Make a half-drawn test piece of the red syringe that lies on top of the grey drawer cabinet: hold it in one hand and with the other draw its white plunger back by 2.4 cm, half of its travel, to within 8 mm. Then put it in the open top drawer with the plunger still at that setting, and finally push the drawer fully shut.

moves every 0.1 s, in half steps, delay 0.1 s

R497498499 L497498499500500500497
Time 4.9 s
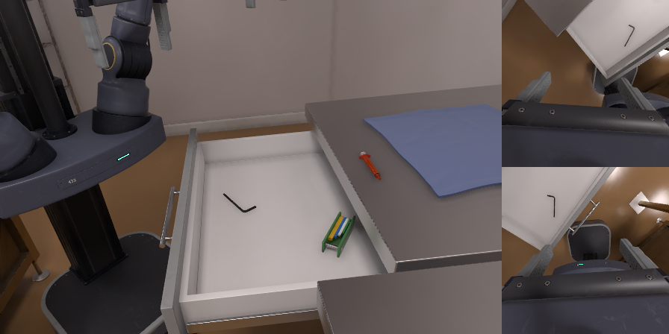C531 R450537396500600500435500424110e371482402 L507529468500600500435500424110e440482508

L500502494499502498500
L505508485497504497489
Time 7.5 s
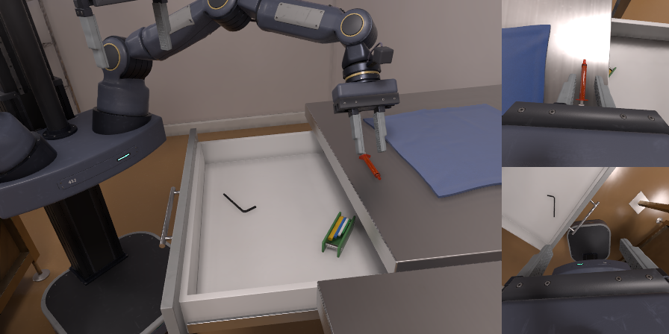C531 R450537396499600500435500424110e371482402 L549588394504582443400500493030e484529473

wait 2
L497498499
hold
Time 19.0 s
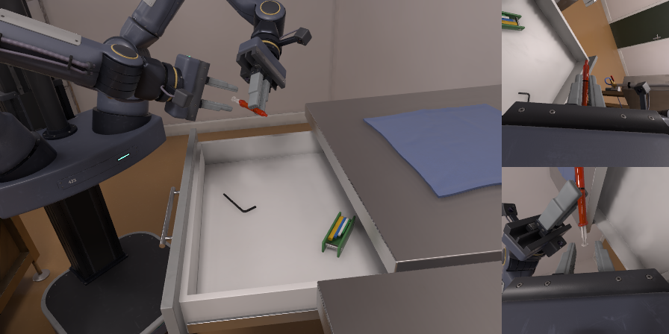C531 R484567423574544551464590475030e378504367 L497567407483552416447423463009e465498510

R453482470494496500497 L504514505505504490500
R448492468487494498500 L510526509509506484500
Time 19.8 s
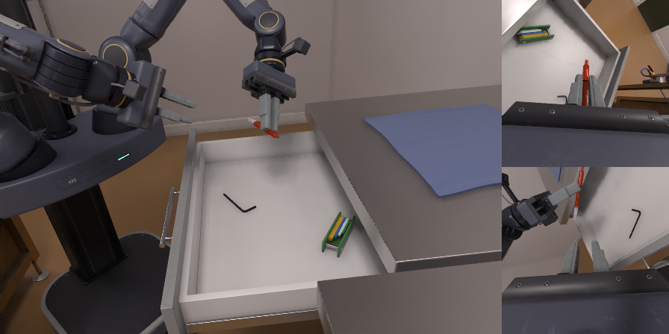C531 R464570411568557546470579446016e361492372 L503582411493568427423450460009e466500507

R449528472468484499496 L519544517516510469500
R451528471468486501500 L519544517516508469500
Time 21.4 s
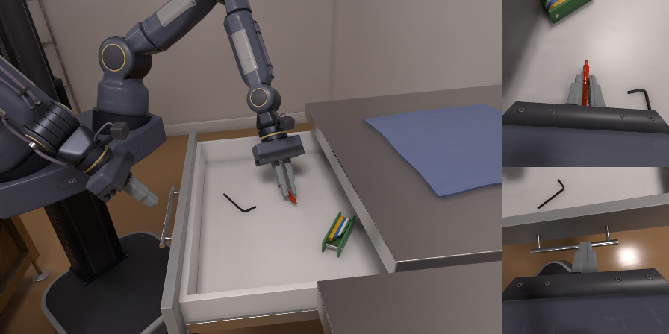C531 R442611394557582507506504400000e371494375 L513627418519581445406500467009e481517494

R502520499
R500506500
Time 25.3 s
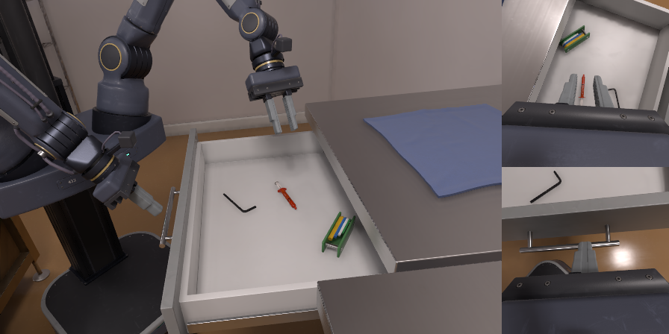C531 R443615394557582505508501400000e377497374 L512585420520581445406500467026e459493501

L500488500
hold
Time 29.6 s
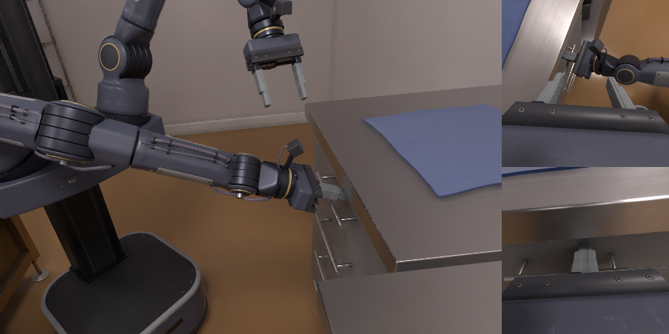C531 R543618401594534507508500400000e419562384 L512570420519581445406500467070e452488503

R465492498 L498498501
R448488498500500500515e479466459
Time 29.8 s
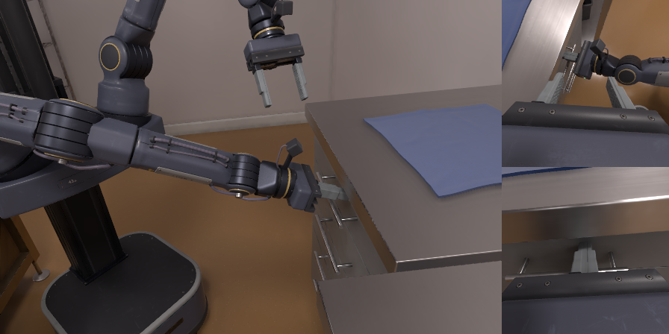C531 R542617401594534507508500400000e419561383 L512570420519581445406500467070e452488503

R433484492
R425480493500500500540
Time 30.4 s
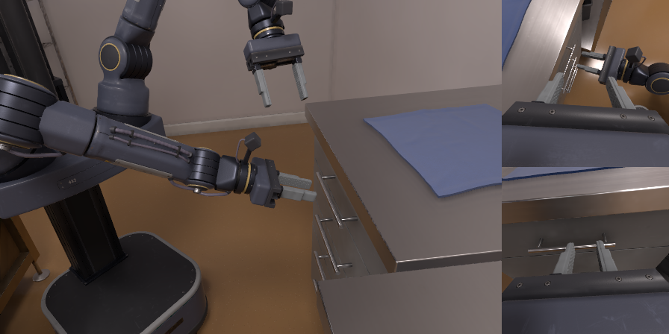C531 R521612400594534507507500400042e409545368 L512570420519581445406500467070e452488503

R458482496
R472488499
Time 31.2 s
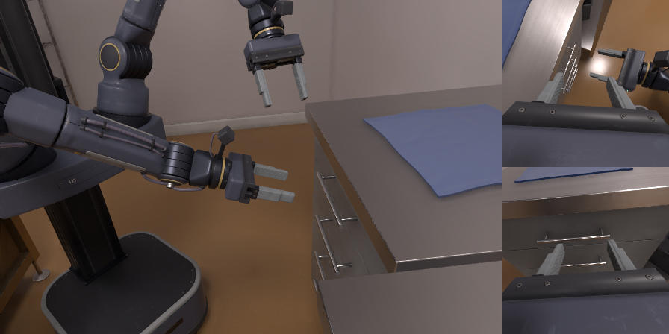C531 R511608399594534507507500400070e403539364 L512570420519581445406500467070e452488503

hold
hold
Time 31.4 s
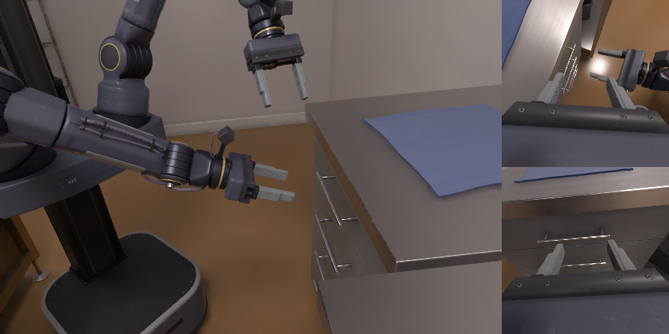C531 R511608399594534507507500400070e403539364 L512570420519581445406500467070e452488503

hold
hold
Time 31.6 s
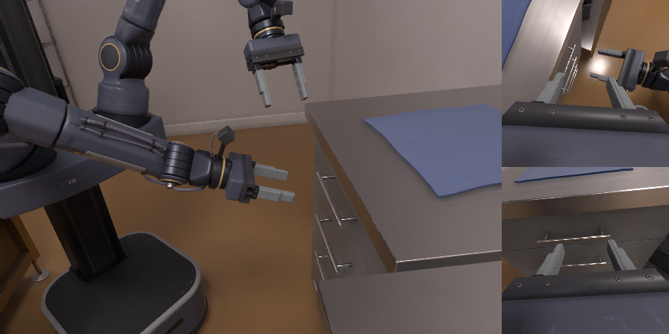C531 R511608399594534507507500400070e403539364 L512570420519581445406500467070e452488503

done
